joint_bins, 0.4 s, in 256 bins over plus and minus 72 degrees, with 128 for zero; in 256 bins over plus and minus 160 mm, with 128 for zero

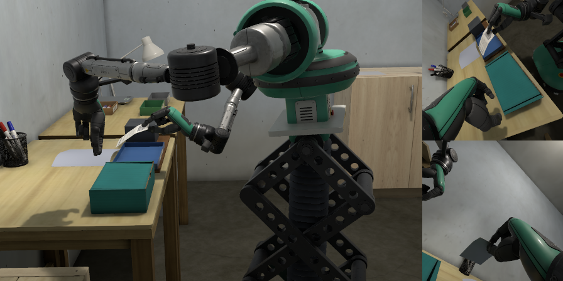R joints 55 26 -106 104 -72 -88 112, 454 42 155, 94 22 -26, 25 6 97, 0, tips 15 42 124, 17 52 125, 7 45 63, -10 43 56, -22 41 51. L joints 73 72 -69 99 98 -73 -45, 468 321 161, -9 23 -97, -36 90 25, 23, tips 15 -20 124, 15 -73 125, 6 -43 75, -10 -40 67, -21 -39 60. Torso joints 253. Base. Camera -145 1412 520, 27 -92 -27, -96 -27 -2

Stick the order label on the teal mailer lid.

122 97 131 105 131 127 120 1 128 128 128 128 128 128 128 128 128 128 128 128 128 128 128 128 128 128 128 128 128 128 60 128 128 128 128 128 128 128 128 128 128 128 128 128 128 128 128 128 128 128
